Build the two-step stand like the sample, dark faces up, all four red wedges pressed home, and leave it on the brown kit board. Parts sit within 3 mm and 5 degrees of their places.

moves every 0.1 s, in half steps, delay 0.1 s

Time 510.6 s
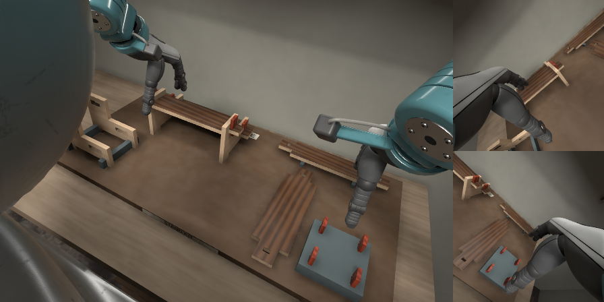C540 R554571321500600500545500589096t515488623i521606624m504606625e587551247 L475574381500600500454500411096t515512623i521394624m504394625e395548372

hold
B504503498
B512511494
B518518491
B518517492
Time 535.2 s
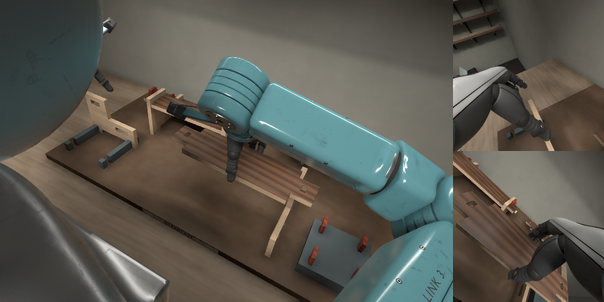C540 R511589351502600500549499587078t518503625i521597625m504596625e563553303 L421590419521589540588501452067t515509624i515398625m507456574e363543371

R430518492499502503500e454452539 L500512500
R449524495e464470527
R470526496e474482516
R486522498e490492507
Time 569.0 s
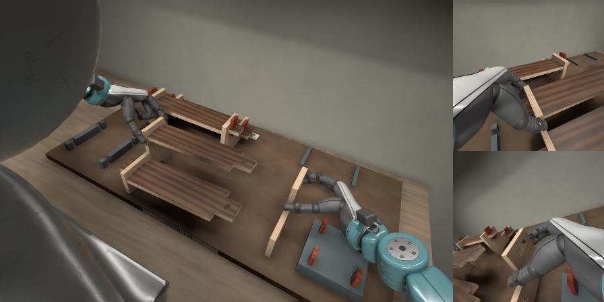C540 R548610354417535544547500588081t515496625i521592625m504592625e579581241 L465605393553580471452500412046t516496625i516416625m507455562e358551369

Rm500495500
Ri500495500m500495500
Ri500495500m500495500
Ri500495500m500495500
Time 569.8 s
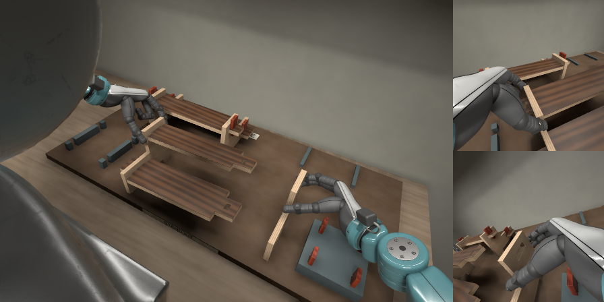C540 R548610354417535544547500588074t515491624i521580625m504580625e579581241 L465605393553580471452500412046t516496625i516416625m507455562e358551369

Ri500495500m500495500
Ri500495500m500495500
Rt500508502m500499500
Rt500522503i500491498m500496498
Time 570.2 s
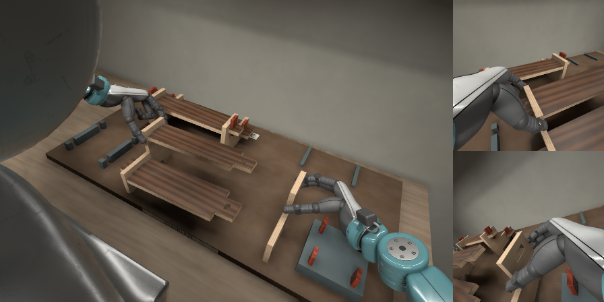C540 R548610354417535544547500588071t515490624i521576626m504576626e579581241 L465605393553580471452500412046t516496625i516416625m507455562e358551369

Rt501535503i499484496m500492497
Rt501536502i499480495m500490497
Rt501533501i499478495m500487497
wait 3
Re495514498
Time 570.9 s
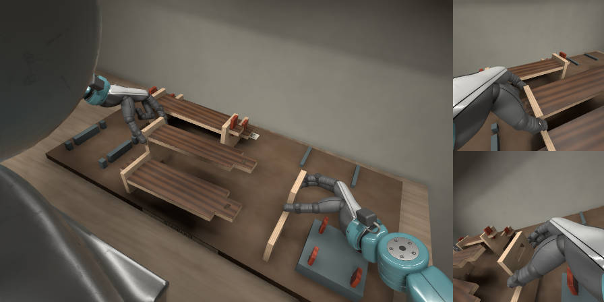C540 R548610354417535544547500588067t515496625i521577625m504578625e579581241 L465605393553580471452500412046t516496625i516416625m507455562e358551369

Re491524495
Re489528496
Re487530495
Re485532496
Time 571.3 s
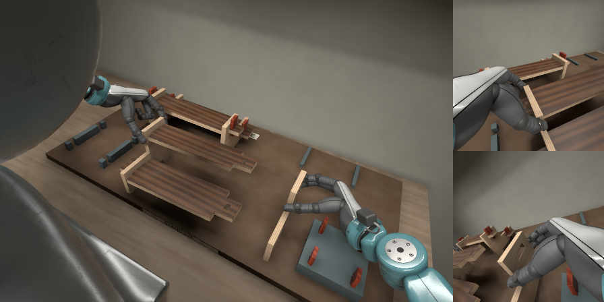C540 R548610354417535544547500588067t515496625i521577625m504578625e577586240 L465605393553580471452500412046t516496625i516416625m507455562e358551369

R499500503e486530498
R499496503e490518498
R496490502499500498500e498502501
R489484505498502495500
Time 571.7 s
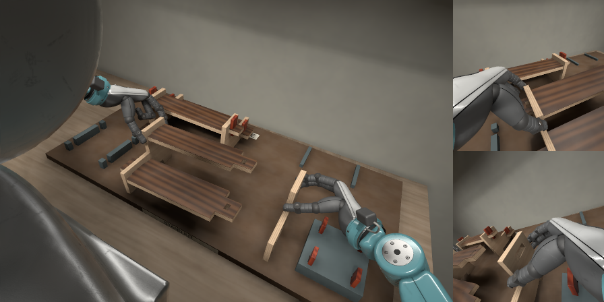C540 R548609354417535544547500588067t515496625i521577625m504578625e575590239 L465605393553580471452500412046t516496625i516416625m507455562e358551369

R479480507494504492500
R467480509492504486500
R458480508490504483500
R451480509489506481500
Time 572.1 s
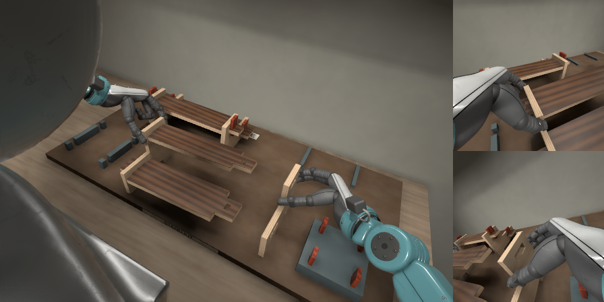C540 R542605355422544544549500587067t515496625i521577625m504578625e579583242 L465605393553580471452500412046t516496625i516416625m507455562e358551369

R452482511489508481500
R460486514491508484500
R467492515493504490500
R475498513496502495500
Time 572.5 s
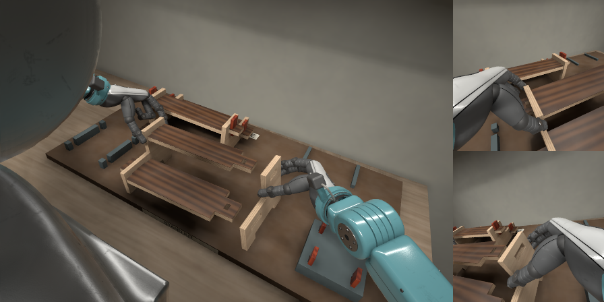C540 R533602357430556544553499585067t515496625i521577625m504578625e578586248 L465605393553580471452500412046t516496625i516416625m507455562e358551369

R483504510
R488504508499500498500
R494504505
R497502503
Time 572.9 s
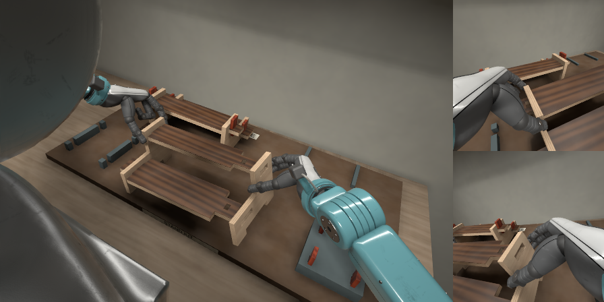C540 R530603359432558544554499584067t515496625i521577625m504578625e577588251 L465605393553580471452500412046t516496625i516416625m507455562e358551369

Rt501531501
hold
hold
R497502503
R495502504500502500500
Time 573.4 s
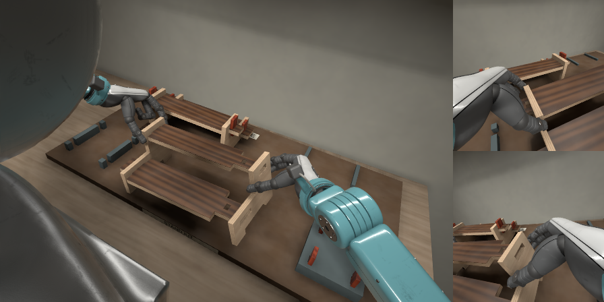C540 R529603359432558544554499584067t515495625i521577625m504577625e577589251 L465605393553580471452500412046t516496625i516416625m507455562e358551369

R494504505
R493504508
R495504509
R499502507e502496505
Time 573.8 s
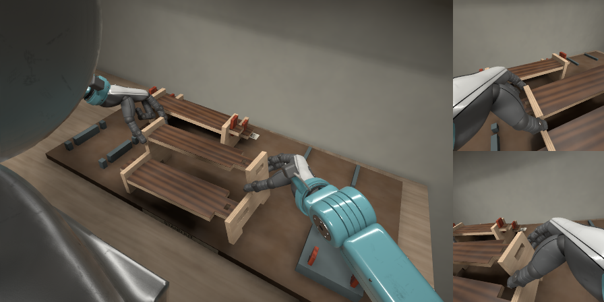C540 R528604360432558545554499584067t515495625i521577625m504577625e576590252 L465605393553580471452500412046t516496625i516416625m507455562e358551369

R501504506
R502504504
R502506504
R501506502
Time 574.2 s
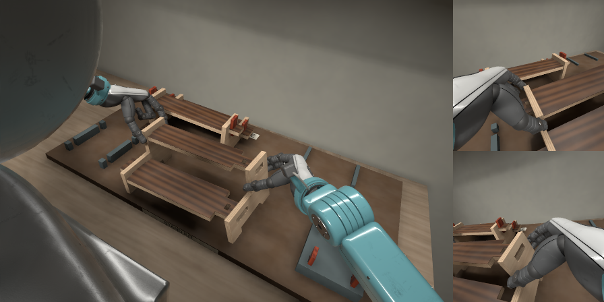C540 R528605361432558545554499584067t515495625i521577625m504577625e576590253 L465605393553580471452500412046t516496625i516416625m507455562e358551369

R499506503500498500500
R495504504501498502500
R496504506502498504500
R495502504
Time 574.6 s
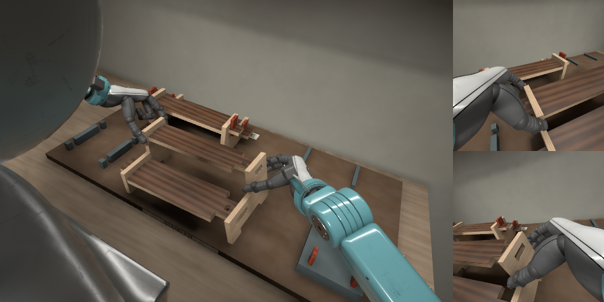C540 R528605361431557544553499585067t515495625i521577625m504577625e576590253 L465605393553580471452500412046t516496625i516416625m507455562e358551369

hold
hold
hold
R499502503501498502500
R497502503502498504500
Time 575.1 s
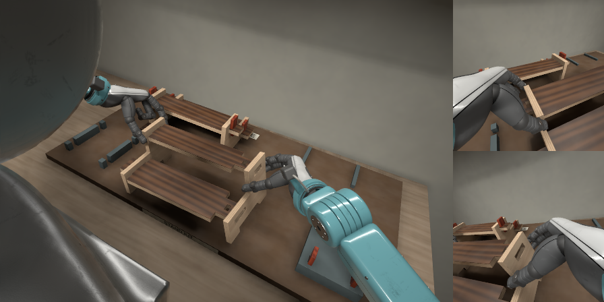C540 R527605361430556544553499585067t515495625i521577625m504577625e576591253 L465605393553580471452500412046t516496625i516416625m507455562e358551369

R497502503503498507500
R495502504504496509500
R496504506504494509500 L496512502
R496504506504496509500
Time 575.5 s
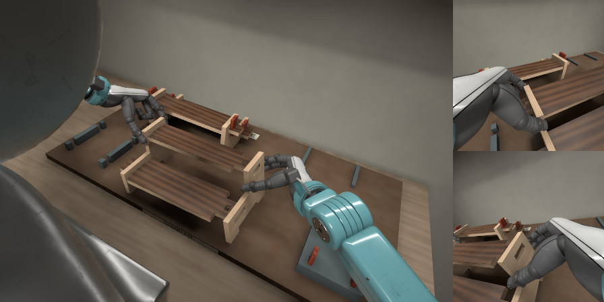C540 R526606362426551543550500586067t515495625i521577625m504577625e576591252 L465605393553580471452500412046t516496625i516416625m507455562e358551369

R495504504504496509500 L498512501500500504500
R495506504504496509500 L500512500502500508500
R497508503503498507500 L504510498502500510500
R495508504503498507500 L504510498504498509500
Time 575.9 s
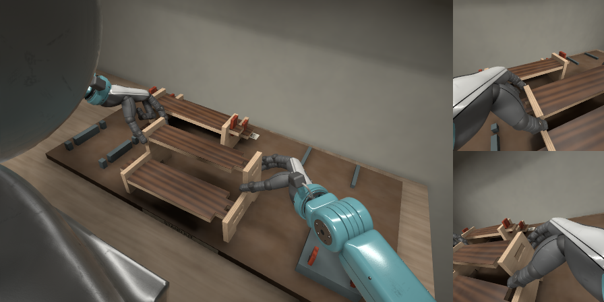C540 R525606363421545543548500588067t515495625i521577625m504577625e576591252 L465605393551581472452499412046t516496625i516416625m507455562e359550370

R494508505502498505500 L503510497503498507500
R492506506502500505500 L505510496502500508500
R492506506502500505500 L505510498502500508500
R492506506502500504500 L505510498503500507500
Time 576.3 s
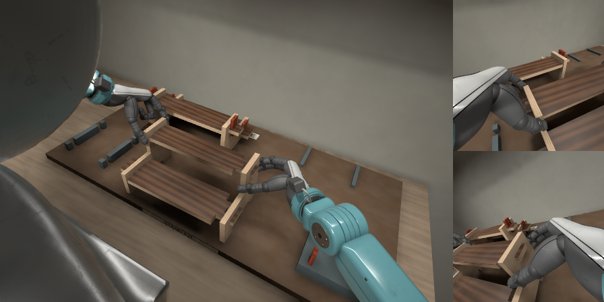C540 R524608363419540543547500588067t514495625i521577625m504577625e575593253 L466604392547584474453499412046t515496624i516416625m507455562e361550371

R490508507502500504500 L505510496503500507500
R492506506502500504500 L504512498503500507500
R495504504502500504500 L504512498
R497504503502500504500 L503510497501500506500
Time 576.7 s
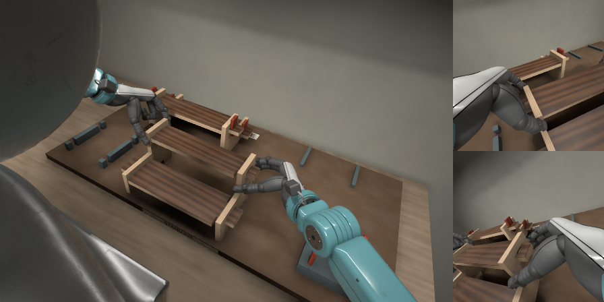C540 R522609364418538543547500588067t514495625i521577625m504577625e574595253 L467604392544587476453500412046t515496624i516416625m507455562e363549372

R497504503502500505500t503531501i500479495m500489497 L502512499501500506500
R496502502 L502512499
R496504502501500502500 L502510499502500504500
R497504503501500502500
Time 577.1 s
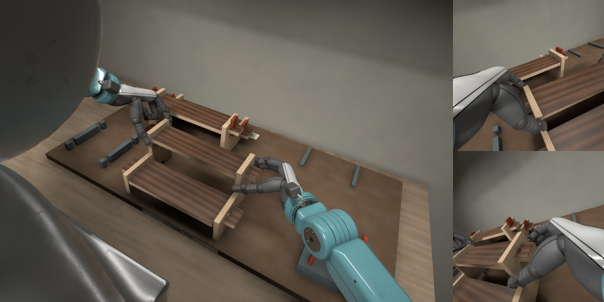C540 R521610365417535544547500589067t515495625i521577625m504577625e573596254 L468604391542588477453499412046t515496624i516416625m507455562e365548373

hold
hold
R499504503 L498512501
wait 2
R500504500501502502500
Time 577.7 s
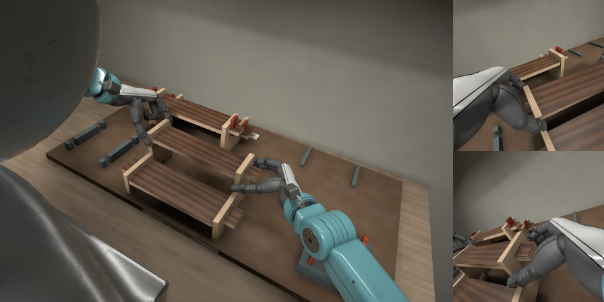C540 R521610365417534544547500589067t516495625i522576625m504577625e573596254 L468604391541588478453500412046t515496624i516416625m507455562e365548373

hold
R499504503501502502500
R499504503501502502500
R499504503499502503500
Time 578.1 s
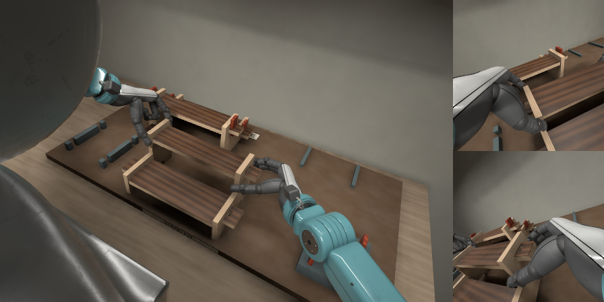C540 R521610365417532545548499588067t516495625i522576625m504577625e572597253 L468604391541588478453500412046t515496624i516416625m507455562e365548373

R497504503499502503500
hold
hold
R501500502
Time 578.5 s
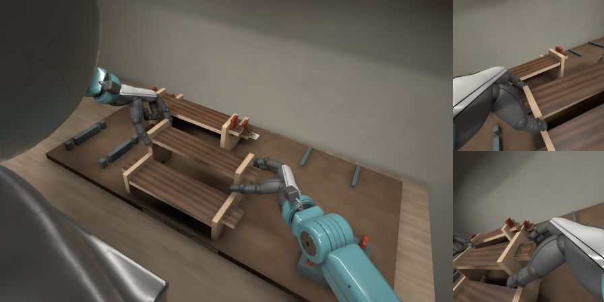C540 R521610365417531546548500588067t516495625i522576625m504577625e572598253 L468604391541588478453499412046t515496624i516416625m507455562e365548373

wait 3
R499502503t501526502i499483496m501491498
Rt500511502i499493499m500496499
Rt500499500i500501500m499500500
Rt500499500m500501500
Rt500499500i500502500m500502500
Rt500499500i500502500m500502500 Lt500470497
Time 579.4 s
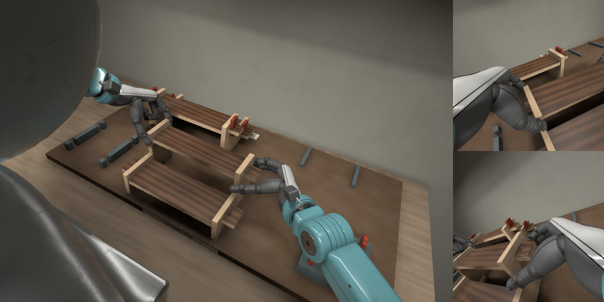C540 R521610365417531546548500588072t515492624i521578625m504579625e572598253 L468604391541588478453499412046t515496624i516416625m507455562e365548373

Rt500497499i500505500m500505500
Rt500496499i500515500m500515500
Ri500519501m500522500 L498512501499500503500
Ri500514501
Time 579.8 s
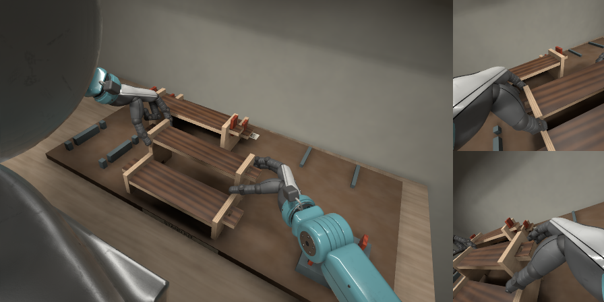C540 R521610365417531546548500587091t515488623i521593626m504593626e572598253 L468604391541588477453499412046t515496624i516416625m507455562e365548373

Ri500509499
hold
hold
hold
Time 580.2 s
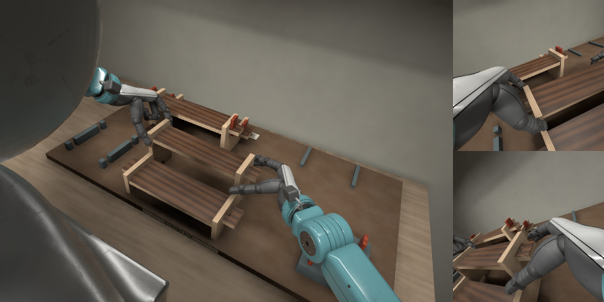C540 R521610365417531546548500587096t515488623i522602625m504602625e572598253 L468604391541588477453499412046t515496624i516416625m507455562e365548373

Rt500501500
Rt500502501
Rt500503501
Rt500503501
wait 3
R507500497t500506500i500495500m500496500
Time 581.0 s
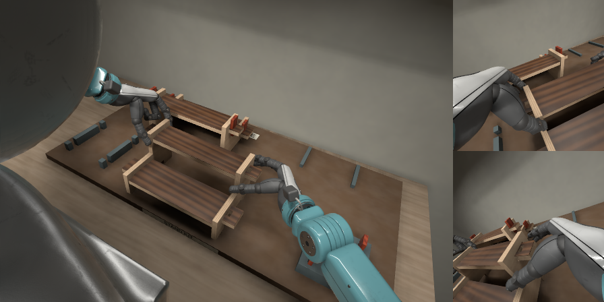C540 R521610365417531546548500587096t515491624i522602625m504602625e572598253 L468604391541588477453499412046t515496624i516416625m507455562e365548373

R515496493t500511500i500490500m500490500
R526492486t500512500i500489500m500488500
R536488482t500498500i500489500m500488500
R543488478499496494500i500489500m500488500
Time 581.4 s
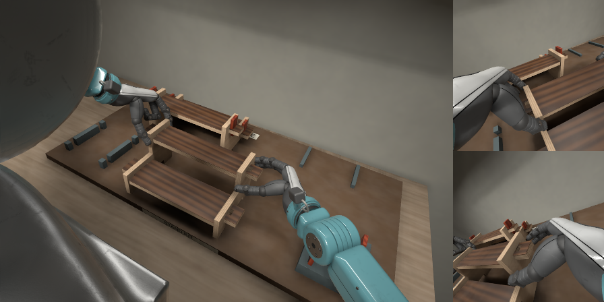C540 R525609362417531546549500587075t515502624i521591626m504592625e575592249 L468604391541588477453499412046t515496624i516416625m507455562e365548373

R545488477500492487500t500493500i500489500m500488500e533426485
R541494484498488477500i500489500m500488500e521448488
R530500489498480466500i500488500m500488500
R518502492497472455500t500507501i500498500m500500499
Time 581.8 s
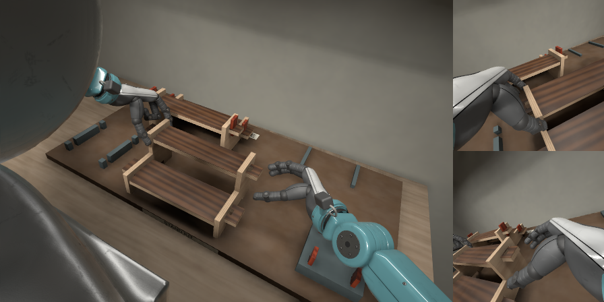C540 R534607358419542540542495591068t515494624i521577626m504577625e580581247 L468604391541588477453499412046t515496624i516416625m507455562e365548373

R515504493498466448500t500519501i499494498m500498499
R516502493499462445500t500504500i500497500m500497500
R519498489502458446500t500504499m500496501
R523494487503456448500t500504499m500497501
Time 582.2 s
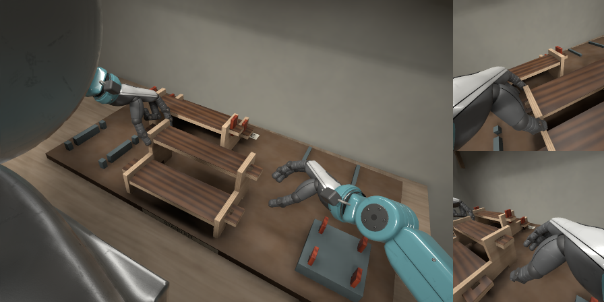C540 R538609355433571520513484598052t515504625i521571625m504573625e581578251 L468604391541588477453499412046t515496624i516416625m507455562e365548373

R526496484502454451500t500509499
R529498482503452454500t500511500
R532498479505450458500t500513500
R536498477506446460500t500507500i500496499m500498499
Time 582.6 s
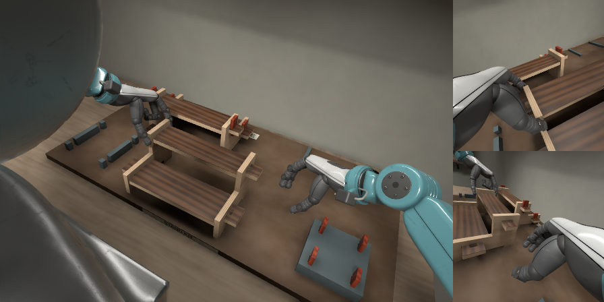C540 R545609350458591503473484595042t515513624i521570626m504571626e581576256 L468604391541588477453499412046t515496624i516416625m507455562e365548373

R537500474507444462500t501516497i499489497m500494498
R539502474508444464500t500503500i500501500m501500500
R539506474509444467500t500505499i499500500m500499500e501486513
R535508475508448474500t499498501i500506501m500503501e501488511
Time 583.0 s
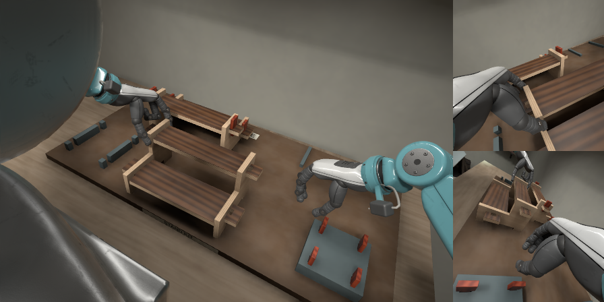C540 R554609344485599497433492574027t516525624i521566625m504568625e582573260 L468604391541588477453499412046t515496624i516416625m507455562e365548373

R530508480506456480500e501492506
R522510486504468485500
R516508491502478490500
hold
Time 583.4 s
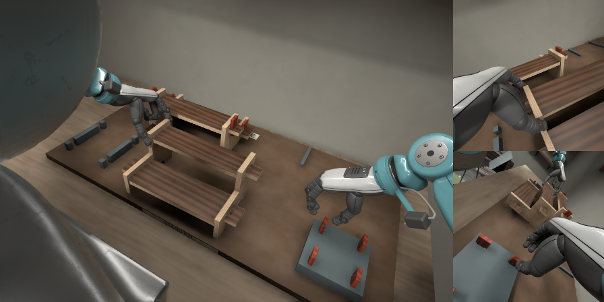C540 R561611340500600500414500551031t515524624i521570625m504570625e582572261 L468604391541588477453499412046t515496624i516416625m507455562e365548373

hold
R500500500500500500500
hold
R501504502t500503500i500498500m500497500
R501512502t500505500i500496500m500495500
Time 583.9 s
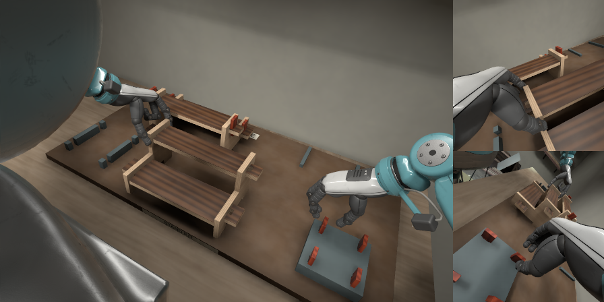C540 R561611339501600500413500549030t515524624i521569625m504570625e582572261 L468604391541588477453499412046t515496624i516416625m507455562e365548373

R501520502t500505500m500495500
R501522502t500504500i500496500m500495500
R500522500502498499500t500504500i500496500m500495500
R500514500t500504500i500496500m500495500
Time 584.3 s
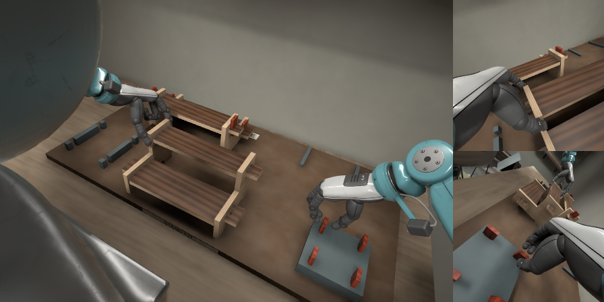C540 R561615339501600501412500548019t515530624i521564625m504563625e581574261 L468604391541588477453499412046t515496624i516416625m507455562e365548373

Rt500504500i500496500m500495500
Rt500504500i500496500m500495500
Rt500504500i500496500m500495500
Rt500504500i500496500m500494500
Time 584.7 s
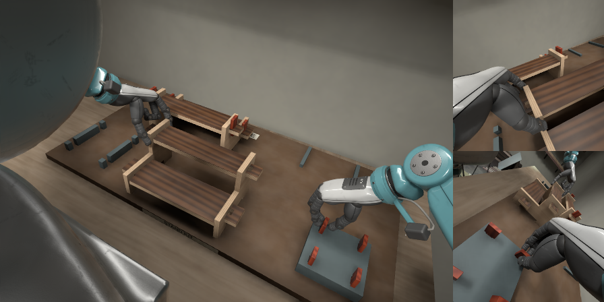C540 R562616339501600501412500548009t515534624i521559625m504557626e581574260 L468604391541588477453499412046t515496624i516416625m507455562e365548373

Rt500504500i500496500m500499499
Rt500499500i500496500m500500499
Rt500499500i500495500
Rt500506498i500497499m500496499
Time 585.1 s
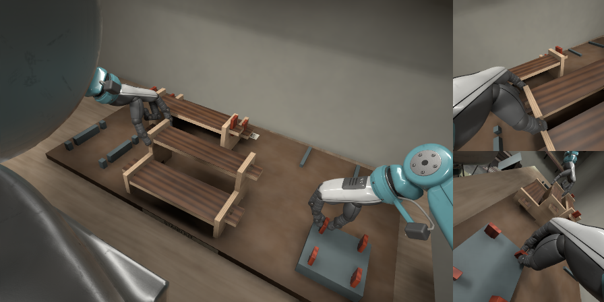C540 R561616339501600501412500548007t515535625i521556626m504557625e581574260 L468604391541588477453499412046t515496624i516416625m507455562e365548373

Rt501513496i500495497m500494498 Lt501470497
Rt502518494i500492496m500493498
hold
Rt501515495
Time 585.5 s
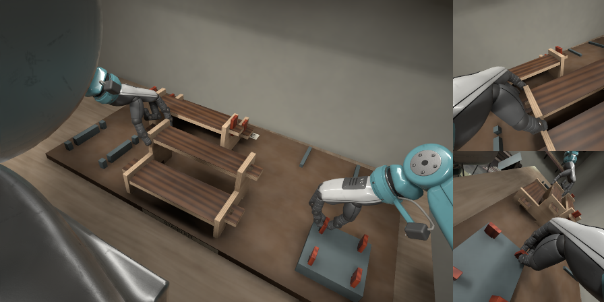C540 R562616339501600501412500548003t515537624i522556625m503555626e581574260 L468604391541588477453499412046t516496625i516416625m507455562e365548373

Rm501493497
hold
hold
R501494502
R501486502
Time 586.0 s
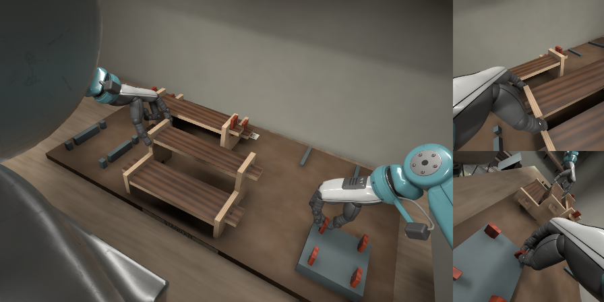C540 R562615339501600501412500548003t515537624i522556625m504555626e581574260 L468604391541588477453499412046t516496625i516416625m507455562e365548373

R497474503
R493460503
R484438509
R474420516
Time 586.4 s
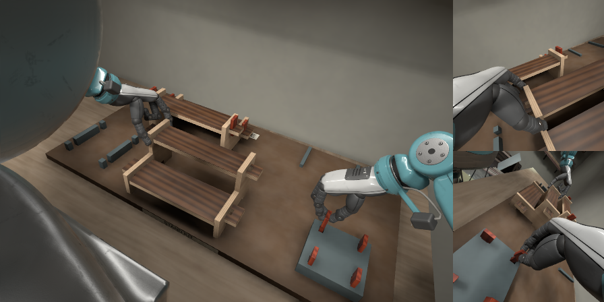C540 R560606340501600501412500548003t516537624i522556625m504555626e582571262 L468604391541588477453499412046t516496625i516416625m507455562e365548373

R461408525
R446406531e495460551
R431418541
R416438547499500503500
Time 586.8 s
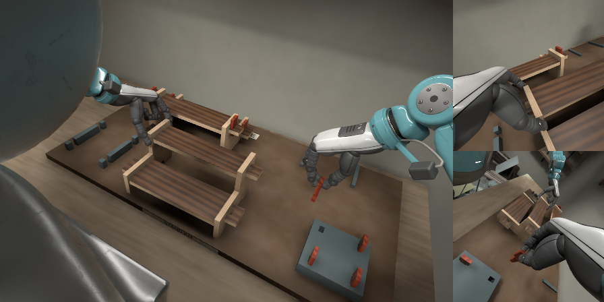C540 R549587347501600501412501548003t516537624i522556625m504555626e580564273 L468604391541588477453499412046t516496625i516416625m507455562e365548373

R405466552500500504500
R402488556502498504500
R414504548502498504500
R432510540
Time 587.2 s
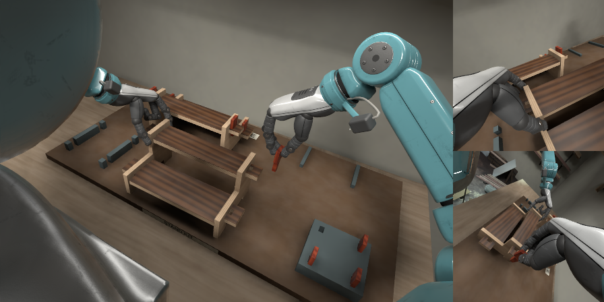C540 R529583358499600501412499547003t516537624i522556625m504555626e574563288 L468604391541588477453499412046t516496625i516416625m507455562e365548373

R456512524
R477512513501500502500
R492508506
hold
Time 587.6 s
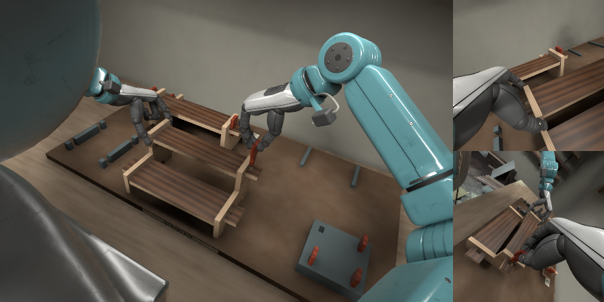C540 R522585361498600501412498547003t516537624i522556625m504555626e572564292 L468604391541588477453499412046t516496625i516416625m507455562e365548373

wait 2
R501502502
R503504501503498501500t502514495m500492496
R503506503504496500500
R503508503506494499500
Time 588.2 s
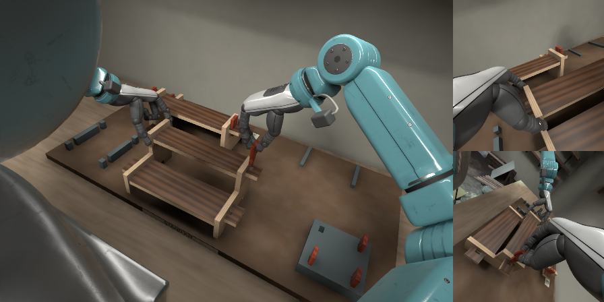C540 R522585361497600502412497547003t516537624i522556625m504555626e572565291 L468604391541588477453499412046t516496625i516416625m507455562e365548373

R503510503507494497500
R503510503505494498500e504500494
R500510504504496500500
R498510505
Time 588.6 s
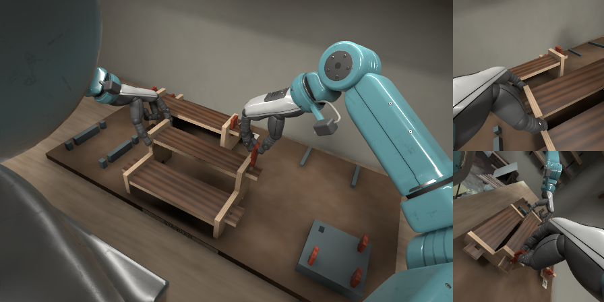C540 R523587362499600507410496543003t516537624i522556625m503554625e572565290 L468604391541588477453499412046t516496625i516416625m507455562e365548373

R497512503
R497512503
R497512503
R498510501499498498500
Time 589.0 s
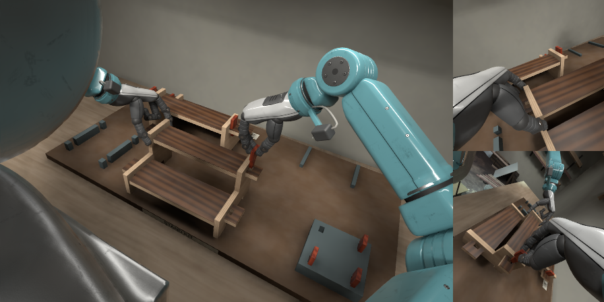C540 R522589362498600508410495542003t516537624i522556625m503554625e572567290 L468604391541588477453499412046t516496625i516416625m507455562e365548373

R500510500
R501512502
R499512503499502498500t500514495m501493496
R499512503498502496500
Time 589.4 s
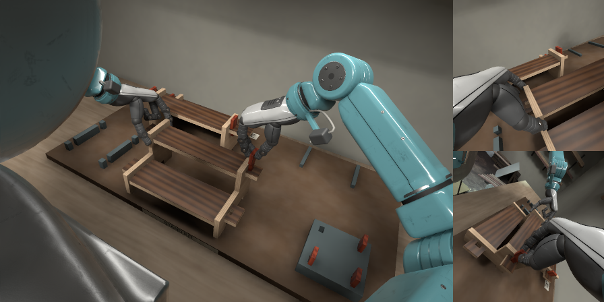C540 R522592362499600507409496542003t516537624i522556625m503554625e572568290 L468604391541588477453499412046t516496625i516416625m507455562e365548373

R499512503498500496500
R499512503
R499512503499500498500
R500512500499500498500
